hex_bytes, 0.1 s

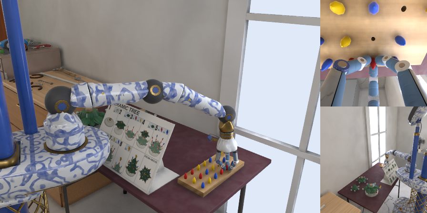R 305 734 1131, 10 99 -1, 96 -10 28, 9, tips 0 -14 146, 11 6 146, -10 6 146. Base. Camera 1514, 0 37 93, 100 -1 0

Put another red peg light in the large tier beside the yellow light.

7FB80B79A800800800FFF800800800800800800800800800800800800
